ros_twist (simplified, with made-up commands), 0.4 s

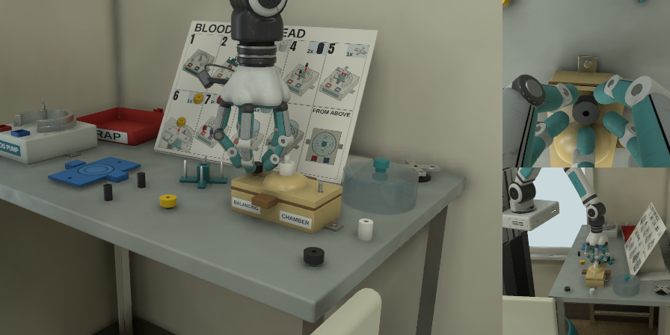R 541 -109 78, 0 0 -100, 82 -57 0, 34, tips 0 -25 147, 24 -8 147, 15 20 147, -15 20 147, -24 -8 147. Base. Camera 2 -778 337, 59 75 -30, 79 -62 2

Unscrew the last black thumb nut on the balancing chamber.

twist: {linear: {x: 0.000, y: 0.000, z: 0.000}, angular: {x: 0.00, y: -0.02, z: -1.97}}
gripper: {position: 0.034}
thumb: {thumb_x: 0.000, thumb_y: 0.000, thumb_z: 0.000}
index: {index_x: 0.000, index_y: 0.000, index_z: 0.000}
middle: {middle_x: 0.000, middle_y: 0.000, middle_z: 0.000}
ring: {ring_x: 0.000, ring_y: 0.000, ring_z: 0.000}
little: {little_x: 0.000, little_y: 0.000, little_z: 0.000}
cmd_vel: {linear: {x: 0.000, y: 0.000}, angular: {z: 0.000}}
